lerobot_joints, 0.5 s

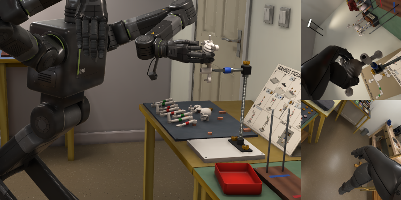R joints 157 67 -114 101 -102 115 -102, 407 -458 428, 0 0 -100, 50 -86 0, 96, tips 15 -12 123, 21 106 124, 4 106 125, -13 107 122, -28 104 102. L joints 119 24 -111 130 14 -101 23, 511 97 347, 78 62 -1, -62 78 -1, 51, tips 15 -14 124, 24 -79 126, 6 -82 125, -10 -43 56, -22 -41 51. Torso joints 230. Base. Camera 1025 -1500 617, -40 88 -25, 91 42 3
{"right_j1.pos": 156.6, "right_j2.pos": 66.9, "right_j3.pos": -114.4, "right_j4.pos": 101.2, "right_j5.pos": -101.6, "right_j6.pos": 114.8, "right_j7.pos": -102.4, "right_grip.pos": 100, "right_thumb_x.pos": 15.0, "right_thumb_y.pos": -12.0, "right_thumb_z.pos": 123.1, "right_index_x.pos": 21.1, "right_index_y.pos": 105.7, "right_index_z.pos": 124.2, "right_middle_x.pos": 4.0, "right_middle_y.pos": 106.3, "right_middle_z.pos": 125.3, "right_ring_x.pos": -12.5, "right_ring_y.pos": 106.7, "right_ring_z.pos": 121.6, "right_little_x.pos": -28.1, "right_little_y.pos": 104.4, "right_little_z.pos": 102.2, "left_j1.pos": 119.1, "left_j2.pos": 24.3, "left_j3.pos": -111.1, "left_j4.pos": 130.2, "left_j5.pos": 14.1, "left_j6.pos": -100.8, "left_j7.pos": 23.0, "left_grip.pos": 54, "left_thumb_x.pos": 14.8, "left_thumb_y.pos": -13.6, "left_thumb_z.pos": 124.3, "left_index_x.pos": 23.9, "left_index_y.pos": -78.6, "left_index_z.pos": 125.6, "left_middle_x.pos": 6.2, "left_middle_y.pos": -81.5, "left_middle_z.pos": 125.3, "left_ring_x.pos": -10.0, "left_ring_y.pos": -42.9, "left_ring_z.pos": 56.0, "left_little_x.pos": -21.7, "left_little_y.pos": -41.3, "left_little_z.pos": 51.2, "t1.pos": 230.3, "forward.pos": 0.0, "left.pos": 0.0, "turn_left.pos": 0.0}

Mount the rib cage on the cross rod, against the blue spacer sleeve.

{"right_j1.pos": 156.6, "right_j2.pos": 67.0, "right_j3.pos": -114.4, "right_j4.pos": 101.2, "right_j5.pos": -101.6, "right_j6.pos": 114.8, "right_j7.pos": -102.4, "right_grip.pos": 100, "right_thumb_x.pos": 14.9, "right_thumb_y.pos": -12.0, "right_thumb_z.pos": 123.1, "right_index_x.pos": 21.1, "right_index_y.pos": 105.6, "right_index_z.pos": 124.3, "right_middle_x.pos": 3.9, "right_middle_y.pos": 106.3, "right_middle_z.pos": 125.3, "right_ring_x.pos": -12.6, "right_ring_y.pos": 106.7, "right_ring_z.pos": 121.6, "right_little_x.pos": -28.2, "right_little_y.pos": 104.3, "right_little_z.pos": 102.2, "left_j1.pos": 119.2, "left_j2.pos": 25.4, "left_j3.pos": -111.3, "left_j4.pos": 129.9, "left_j5.pos": 13.6, "left_j6.pos": -99.4, "left_j7.pos": 22.6, "left_grip.pos": 38, "left_thumb_x.pos": 17.3, "left_thumb_y.pos": -46.8, "left_thumb_z.pos": 116.3, "left_index_x.pos": 22.1, "left_index_y.pos": -62.8, "left_index_z.pos": 123.0, "left_middle_x.pos": 5.7, "left_middle_y.pos": -62.8, "left_middle_z.pos": 121.1, "left_ring_x.pos": -10.2, "left_ring_y.pos": -43.2, "left_ring_z.pos": 55.8, "left_little_x.pos": -21.0, "left_little_y.pos": -40.5, "left_little_z.pos": 51.8, "t1.pos": 230.4, "forward.pos": -0.1, "left.pos": -0.1, "turn_left.pos": 0.0}
